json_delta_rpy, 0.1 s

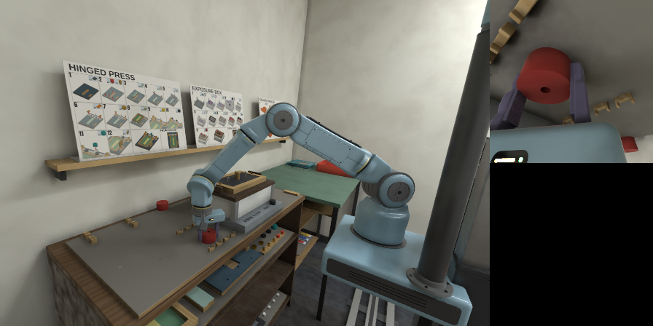R 564 323 831, 0 0 -100, 50 87 0, 48. Base. Camera 70 826 1254, 54 -82 -21, -83 -56 6

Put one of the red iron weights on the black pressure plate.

{"arm": {"position": {"x": 0.0, "y": 0.0, "z": 6.0}, "grip": 0.54}}
